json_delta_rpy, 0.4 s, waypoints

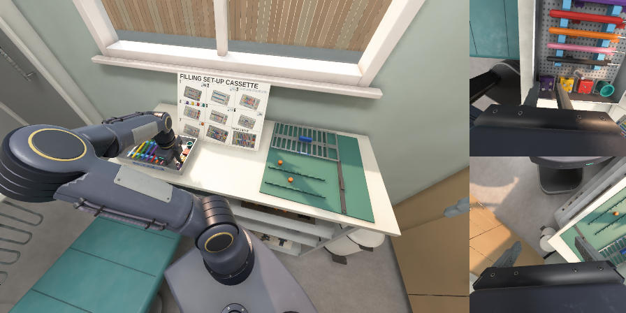R 412 -167 310, 0 0 -100, 0 100 0, 110. L 86 545 43, 0 0 -100, 79 61 0, 32. Base. Head 52 52. Camera 18 60 621, 39 49 -78, 78 -62 0

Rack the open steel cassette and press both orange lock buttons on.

{"right": {"position": {"x": 0.0, "y": -0.3, "z": 0.0}}, "left": {"position": {"x": 38.6, "y": -41.6, "z": 52.6}, "rotation": {"roll": 0.1, "pitch": 0.0, "yaw": 7.1}, "grip": 0.22}, "base": {"forward": 0.0, "left": -0.1, "turn_left": 0.0}}
